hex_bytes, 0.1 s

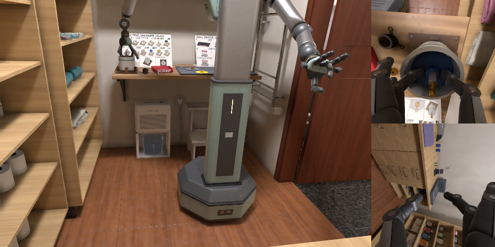R 502 175 892, -13 30 -95, 10 -95 -31, 44, tips 0 -31 145, 23 102 129, 0 30 147, -23 102 129. L -433 251 1943, 1 100 0, -99 1 -14, 34, tips 0 26 145, 23 -84 142, 0 -26 147, -23 -85 142. Base. Camera 1220, 1 37 93, 100 -4 0

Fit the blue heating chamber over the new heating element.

800800800800800800A67800800800800800800800800800800800800800800800800800800A4280080D8008007CA7DF8007E97FE8007DD7E1800800800
